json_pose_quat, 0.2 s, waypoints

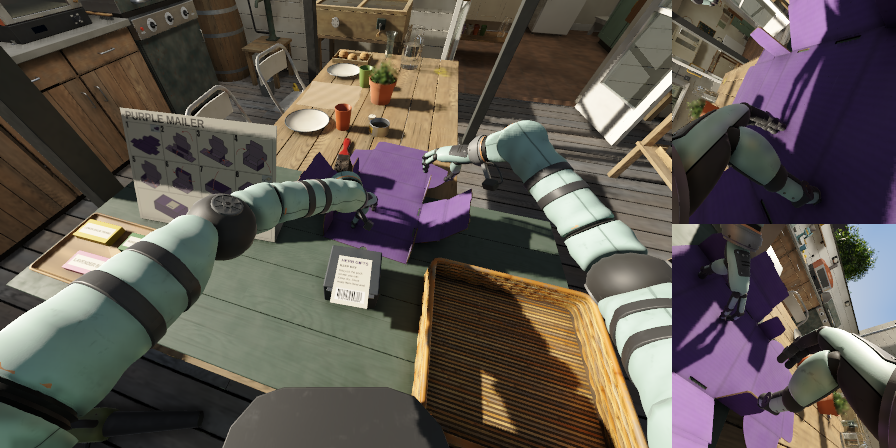R 653 -266 144, 32 1 -95, 49 85 17, 44, tips 13 10 105, 18 66 105, 3 68 106. L 617 -82 13, 11 9 -99, -74 67 -2, 81, tips 14 8 103, 17 -83 106, 3 -90 105. Base. Head 0 45. Camera 127 -1 579, 63 0 -78, 0 -100 0
{"right": {"position": [0.653, -0.266, 0.144], "rotation": [0.157, 0.267, 0.950, 0.047], "gripper": 0.044, "thumb": [0.013, 0.010, 0.105], "index": [0.018, 0.066, 0.105], "middle": [0.003, 0.068, 0.106]}, "left": {"position": [0.617, -0.082, 0.013], "rotation": [0.067, -0.407, 0.911, 0.019], "gripper": 0.081, "thumb": [0.014, 0.008, 0.103], "index": [0.017, -0.083, 0.106], "middle": [0.003, -0.090, 0.105]}, "base": [0.000, 0.000, 0.000], "head": [-0.001, 0.780]}

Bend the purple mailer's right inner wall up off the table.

{"right": {"position": [0.674, -0.269, 0.136], "rotation": [0.199, 0.225, 0.954, -0.011], "gripper": 0.038, "thumb": [0.013, 0.014, 0.105], "index": [0.018, 0.063, 0.105], "middle": [0.003, 0.063, 0.106]}, "left": {"position": [0.615, -0.081, 0.012], "rotation": [0.064, -0.404, 0.912, 0.030], "gripper": 0.075, "thumb": [0.014, 0.006, 0.103], "index": [0.020, -0.074, 0.108]}, "head": [0.001, 0.779]}
